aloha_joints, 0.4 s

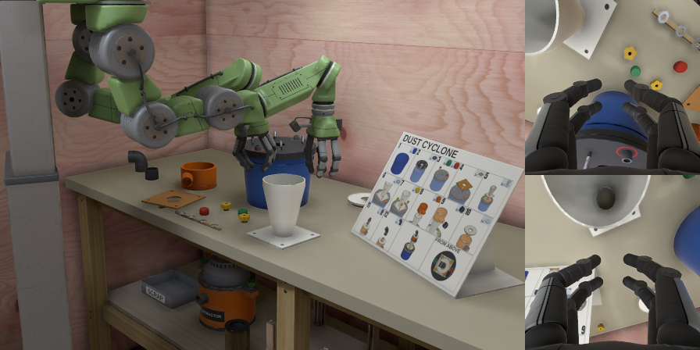R joints -10 18 67 23 53 -138 -27, 600 -108 167, 0 0 -100, 0 100 0, 29, tips 18 -23 146, 18 23 147, -18 23 147, -18 -22 147. L joints -26 -24 88 52 50 -140 41, 469 28 158, 15 1 -99, -78 61 -11, 29, tips 18 23 146, 18 -22 146, -18 -23 147, -18 23 147. Torso joints 691. Base. Camera -114 -1556 594, 34 90 -27, 94 -35 0
[-0.456, -0.411, 1.537, 0.909, 0.867, -2.447, 0.712, 0.23, 0.018, 0.023, 0.146, 0.018, -0.022, 0.146, -0.018, -0.023, 0.147, -0.018, 0.023, 0.147, -0.171, 0.317, 1.164, 0.409, 0.919, -2.412, -0.479, 0.23, 0.018, -0.023, 0.146, 0.018, 0.023, 0.147, -0.018, 0.023, 0.147, -0.018, -0.022, 0.147, 0.691, 0.000, 0.000, 0.000]

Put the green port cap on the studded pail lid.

[-0.366, -0.504, 1.450, 0.891, 0.834, -2.302, 0.802, 0.24, 0.018, 0.023, 0.146, 0.018, -0.023, 0.146, -0.018, -0.023, 0.147, -0.018, 0.023, 0.147, -0.171, 0.316, 1.161, 0.411, 0.917, -2.410, -0.480, 0.23, 0.018, -0.023, 0.146, 0.018, 0.023, 0.147, -0.018, 0.023, 0.147, -0.018, -0.023, 0.147, 0.691, 0.000, 0.000, -0.001]
